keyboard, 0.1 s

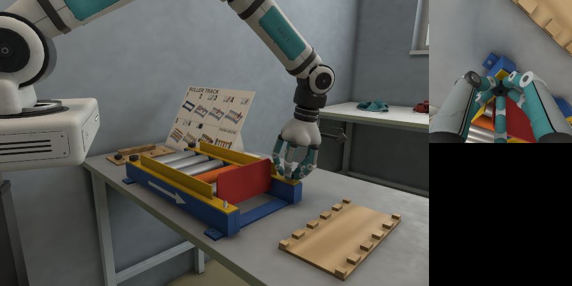R 201 292 785, -16 98 8, -91 -12 -41, 24, tips 0 -17 145, 18 -5 145, 12 17 146, -12 18 147, -20 -5 146. Base. Camera 378, 0 26 97, 100 2 0

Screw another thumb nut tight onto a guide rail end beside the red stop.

> a1 f1 x15 thumb 0 -2 1 index 3 0 2 middle 3 3 2 ring -3 4 3 little -5 -2 3
